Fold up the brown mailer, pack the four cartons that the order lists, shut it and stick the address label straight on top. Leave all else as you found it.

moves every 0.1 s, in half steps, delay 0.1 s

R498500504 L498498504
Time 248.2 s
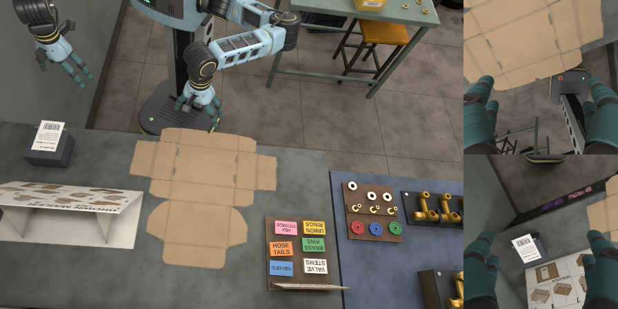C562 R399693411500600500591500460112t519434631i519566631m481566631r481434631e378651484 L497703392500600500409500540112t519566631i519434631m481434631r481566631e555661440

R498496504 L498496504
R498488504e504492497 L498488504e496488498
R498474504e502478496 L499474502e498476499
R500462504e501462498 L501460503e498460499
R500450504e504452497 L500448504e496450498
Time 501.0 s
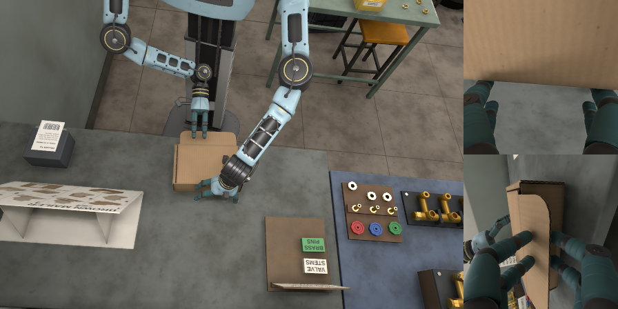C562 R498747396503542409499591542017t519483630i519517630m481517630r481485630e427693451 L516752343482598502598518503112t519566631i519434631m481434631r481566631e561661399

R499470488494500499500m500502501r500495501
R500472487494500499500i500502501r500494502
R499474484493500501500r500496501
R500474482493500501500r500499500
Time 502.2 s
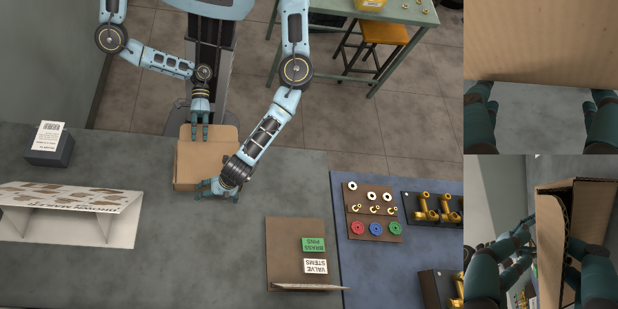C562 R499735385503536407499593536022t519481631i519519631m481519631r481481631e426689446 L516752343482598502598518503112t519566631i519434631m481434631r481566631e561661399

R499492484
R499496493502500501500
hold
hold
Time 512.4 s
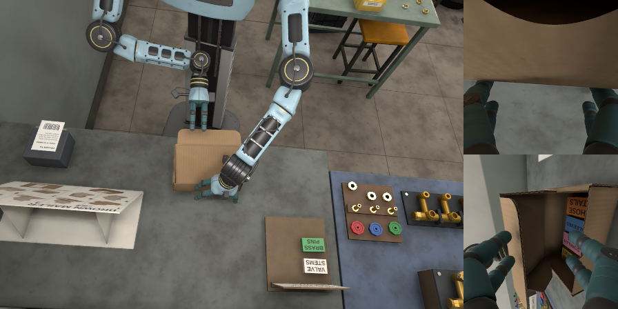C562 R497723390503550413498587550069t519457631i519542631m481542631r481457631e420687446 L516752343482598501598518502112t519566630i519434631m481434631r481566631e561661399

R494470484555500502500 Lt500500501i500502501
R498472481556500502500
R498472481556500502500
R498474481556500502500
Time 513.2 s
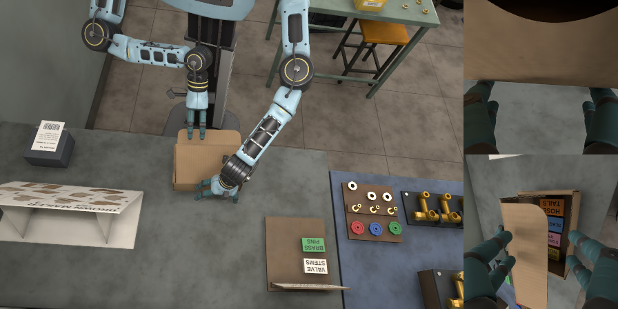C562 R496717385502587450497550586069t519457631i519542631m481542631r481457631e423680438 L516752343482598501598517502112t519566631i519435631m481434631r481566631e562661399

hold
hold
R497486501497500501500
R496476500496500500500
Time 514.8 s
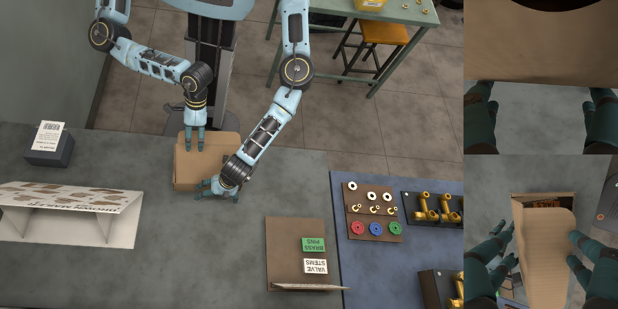C562 R495718376501597475497525597069t519457631i519542631m481543631r481457631e431675431 L516752343483598501598517502112t519566631i519434631m481434631r481566631e562660399

R498524495504500500500
R498524495
R498524495m500499500
R498524495
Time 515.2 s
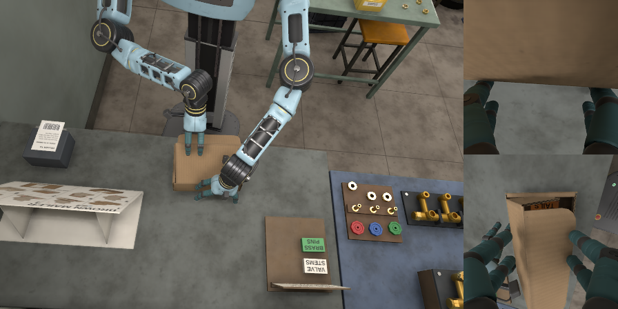C562 R495722374501597477497523597069t519457631i519543631m481543631r481457631e432675432 L516752343483598501598517502112t519566631i519434631m481434631r481566631e561661399

R500516496497500501500
R498508499
Li500500501
R499500502498500499500
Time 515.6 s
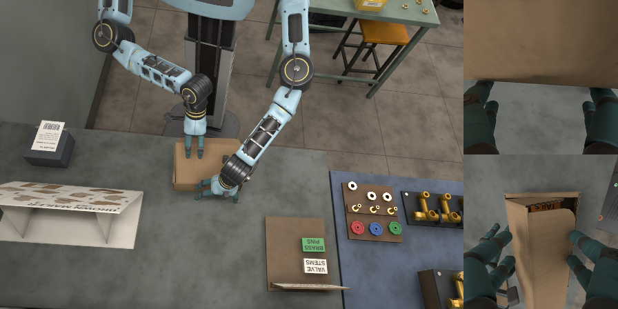C562 R495724374500597476497524597069t519457631i519543631m481543631r481457631e433676432 L516752343483598501598517502112t519566631i519434631m481434631r481566631e561661399

Rm500498500
hold
R498504499503500499500
R499514497509500500500
R501522494513500500500
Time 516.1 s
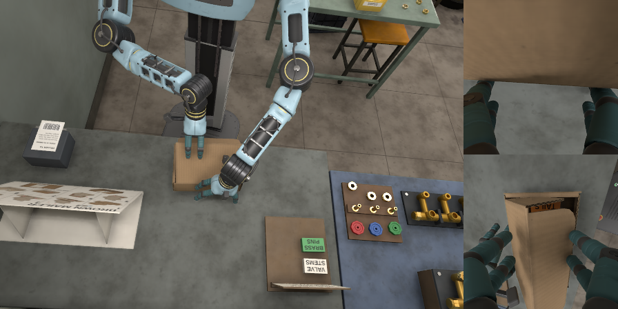C562 R495725373501598479497521598069t519457631i519543631m481543631r481457631e434676432 L516752343483598501598517502112t518566631i519434631m481434631r481566631e561661399

R501526494513500500500
R501528494511500501500m500498500
R500528496506500501500 Li500500499
R499530497
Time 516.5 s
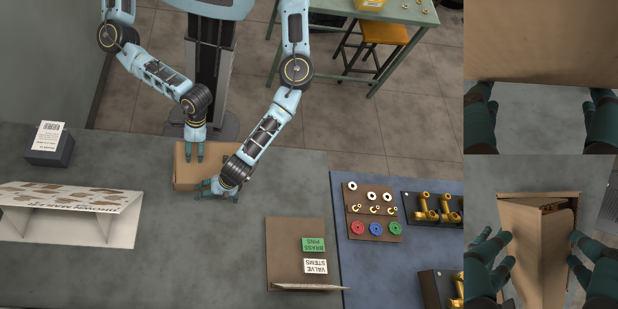C562 R495730372500599485497515599070t519457631i519543631m481543631r481457631e437675431 L516752343482598501598517502112t518566631i519434631m481434631r481566631e562660399

R500530500i500499499
R499524502
R499514502m500497500 Li500499500
Ri500498500
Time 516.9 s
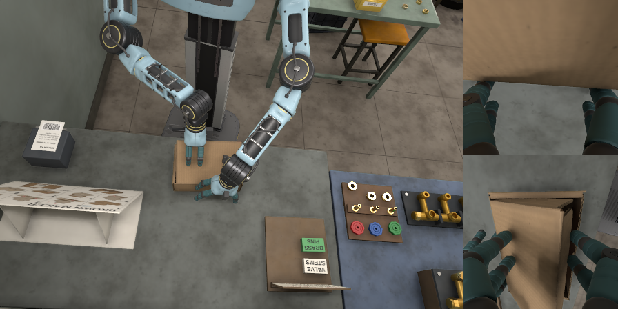C562 R496734372500599486496514599070t519457631i519543630m481543631r481457631e439676431 L516752343483598501598517502112t519566631i519434631m481434631r481566631e561661399

hold
Li500499500
Ri500498501m500497500
R498502504
R498512508496500498500
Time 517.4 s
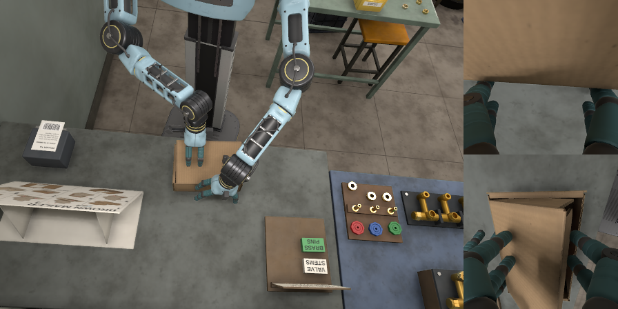C562 R496734372500599485496515599069t519457631i519543631m481543631r481457631e439676432 L516752343483598501598517502112t518566631i519434631m481434631r481566631e561661399

R498524514492500498500
R497528521489500499500
R497530525
R496528522515500501500t500501500
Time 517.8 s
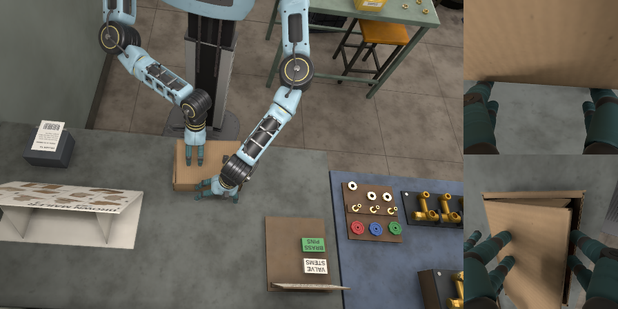C562 R495738374501598480496520598071t519456631i519543631m481543631r481456631e436679434 L516752343483598501598517502112t519566631i519434631m481434631r481566631e561661399

R498524519539500503500t500502500
R499520511550500502500t500502500m500496500r500503501
R498518508548500501500t500505500i500493500m500492500r500509501
R498510508536500499500t500509500i500487499m500487499r500514500 L500496500
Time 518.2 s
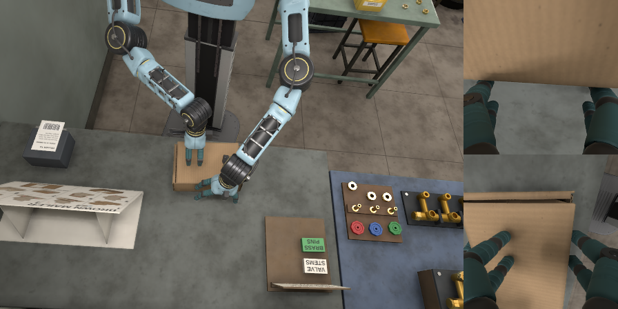C562 R495742377500600506496494600066t519458631i519540631m481539631r481457631e444675431 L516752343483598501598517502112t519566631i519434631m481434631r481566631e561661399

R498498508520500501500t500509500r500515500 L502494496
R498478510t500498500i500505500m500506500r500498500 L504490491500498500500
R498466510t500494500 L505488489
R498470508 L504488491
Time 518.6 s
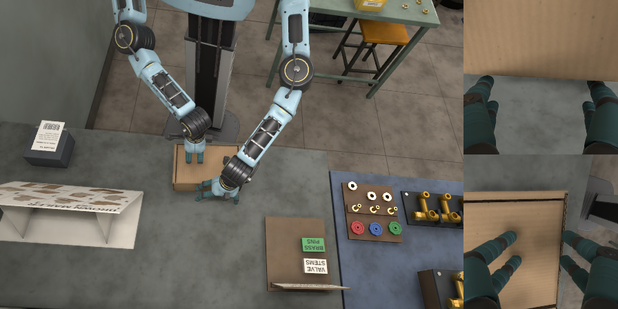C562 R495740378499599511496489599063t519459631i519538631m481538631r481461631e447673430 L516751341482598501598518503112t519566631i519434631m481434631r481566631e561660399

R497484505t500498500 L502492496500498500500
hold
hold
hold
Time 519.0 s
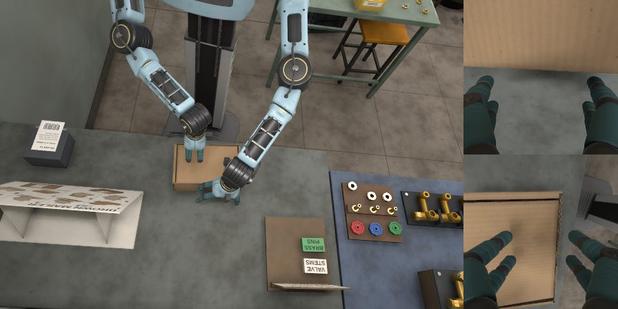C562 R495738378499599511496489599068t519457631i519542631m481542631r481458631e446673430 L517750340482598501598518504112t519566631i519434631m481434631r481566631e560660399

hold
R479474503498522499500t500512500i500488500m500488500r500512500 L500472504t500488500i500512500m500513500r500488500
R461454503495546497500 L504446506
R444458502493572497500t500512500i500488500m500488500r500512500 L509428513498500499500t500490499i500511500m500512500r500489500
R437474501490588498500t500504499i500494499r500506499 L517426521496500500500t500491499i500510499m500511499r500490499
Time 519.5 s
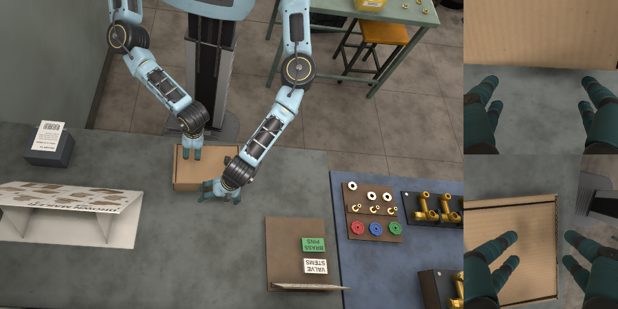C562 R491733378503600509517491598046t519469631i519532631m481532631r481468631e438675431 L517744340482598501598518504093t519554632i519445632m481446631r481555631e566656398

R436490500490598498500t500513497i500481495m500480495r500520495 L530436534496500500500t500489500i500511500m500512500r500489500
R436496500490602498500t500504500i500493499m500493499r500507499 L541446544493500501500t500488500i500511500m500512500r500489500e585456516
R436500500490602498500t500511498i500483496m500484496r500516496 L549458550492500503500t500488500i500512500m500512500r500488500
R436500500490602498500t500495502i500508502m500508502r500492502 L554466554490500502500t500489500i500511500m500512500r500489500
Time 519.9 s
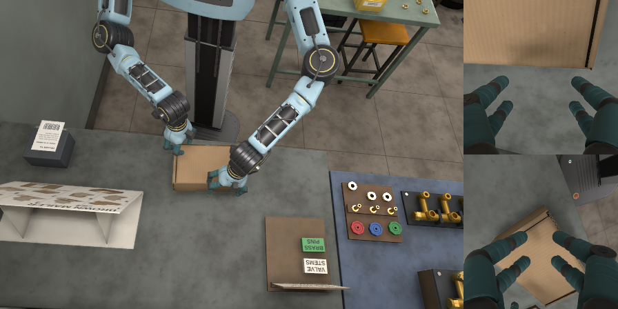C562 R480732377507600500569495573025t519478630i519519629m481519629r481481629e428681437 L524734346482598496598518503066t519540631i519457631m481459631r481542631e581648401

R434500500491602496500 L555470557490500502500t500488500i500511500m500512500r500489500
R433500501491602496500 L555472557490502502500t500488500i500512500m500512500r500488500
R430500502490602493500t500497500i500505501 L554472554490502502500t500488500i500512500m500512500r500488500
R429502504488602492500 L554472554492500503500t500487500i500512500m500512500r500488500
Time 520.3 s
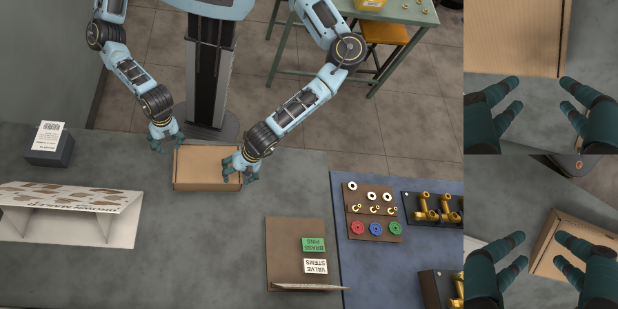C562 R469732377507599490598495521039t519472631i519527631m481527631r481473631e421687445 L533729355481598490598519501038t519525631i519471632m481473631r481529631e595644409

R424502506487602490500 L546476548492500503500t500487500i500513500m500512500r500487500
R421502509486600487500 L537480540t500494500i500513500m500512500r500487500
R414504512484598482500 L521488526496500500500t500494500i500508500m500505500r500492500
R409504514482598478500 L509494513i500506500m500505500r500494500
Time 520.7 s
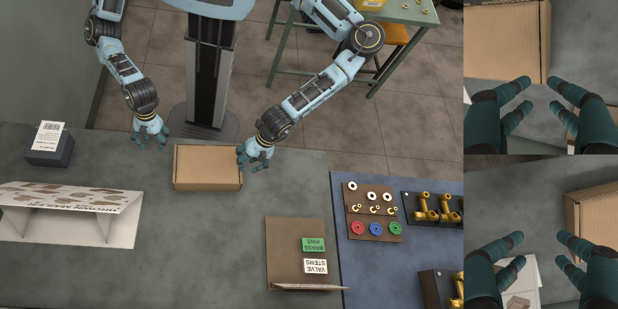C562 R458732377506598480595488470040t519472631i519528631m481528631r481472631e416692456 L540726361479597486598521500014t519514631i519484632m481485631r481516632e604642417

R402506520477596474500 Lt500495498i500505498m500505498r500495498
R395506525474594470500 Lt500492496i500512495m500513495r500488495
R391508530472592467500 Lt500501500i500502500m500501500r500499500
R386508534468590465500 Lt500503501
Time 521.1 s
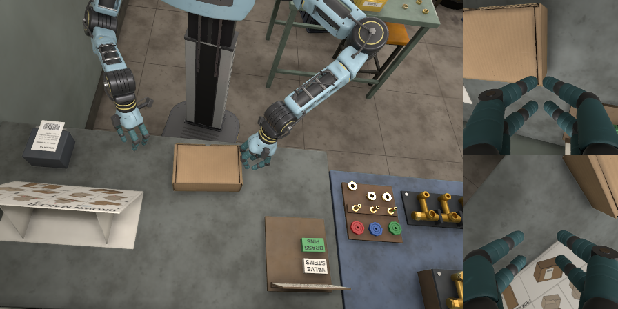C562 R441733380506593464561468427040t519472631i519528631m481528631r481472631e411696473 L540725362480597485598521500000t519507629i519492629m481493629r481508629e605642417

R381508541467584467500e500510626
R376508547465576470500 Lt500501501i500498501
R376508556465560477500
R377510563464544483500
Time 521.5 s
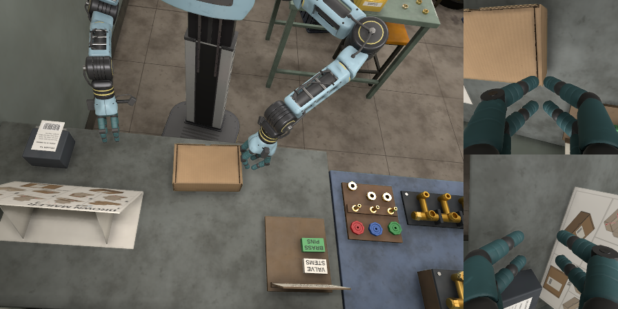C562 R421734386502583445513445417040t519472631i519528631m481528631r481472631e410697495 L540725362480597485598521500005t519511631i519490631m481489631r481511631e605642417

R380510571465526490500
R382510577464514496500
R384510580464506501500
R384508582466502502500
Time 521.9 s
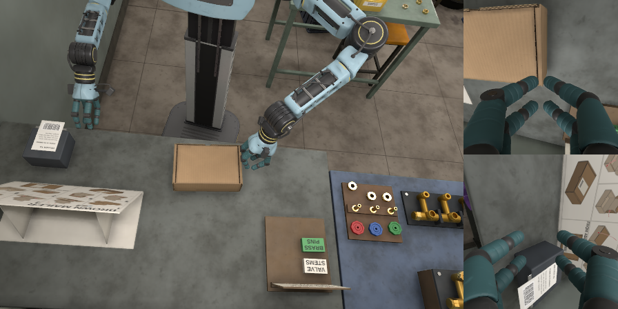C562 R398736399498568427497427432040t519472631i519528631m481528631r481472631e406688515 L540725362480597485598521500005t519511631i519489631m481489631r481511631e604642417

R384508582466502502500
R389506576468502502500
R420504553476502504500
R454500527
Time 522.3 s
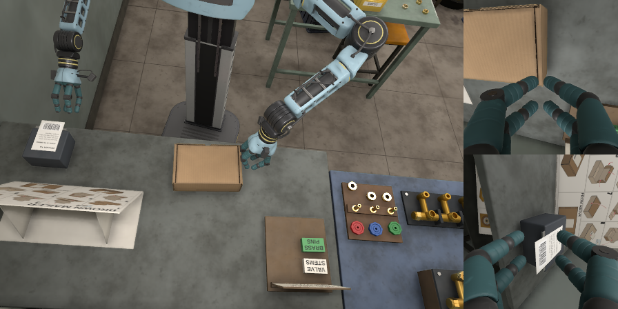C562 R380737411497554416497416446040t519472631i519528631m481528631r481472631e391669523 L540725362480597485598520500005t519511631i519489631m481489631r481511631e604642417

hold
hold
R501498503
hold
